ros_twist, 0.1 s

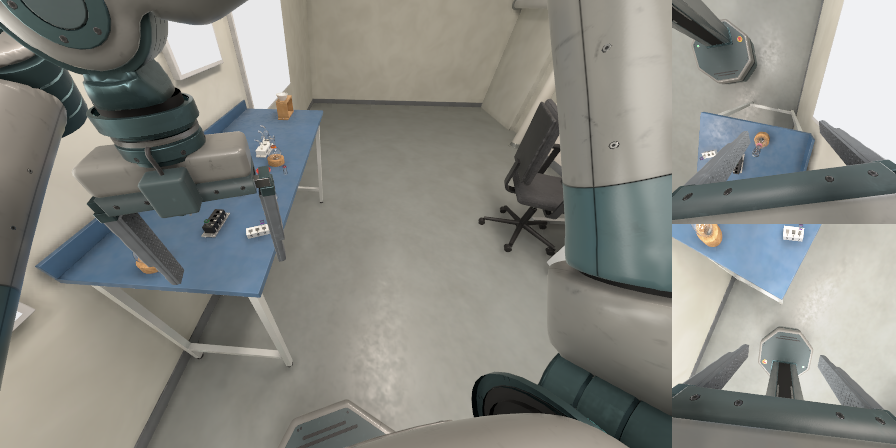R 355 69 305, 0 0 -100, 0 -100 0, 128. L 507 532 387, 0 0 -100, 0 100 0, 128. Base. Head -16 44. Camera 133 -21 560, 69 -20 -70, -28 -96 0

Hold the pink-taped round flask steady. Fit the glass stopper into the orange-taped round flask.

right_twist: {linear: {x: 0.001, y: -0.003, z: 0.000}, angular: {x: 0.00, y: 0.00, z: 0.00}}
right_gripper: {position: 0.128}
left_twist: {linear: {x: 0.001, y: -0.003, z: 0.001}, angular: {x: 0.00, y: 0.00, z: 0.00}}
left_gripper: {position: 0.128}
cmd_vel: {linear: {x: 0.175, y: -0.259}, angular: {z: 0.52}}
head: {pan: 0.00, tilt: 0.00}
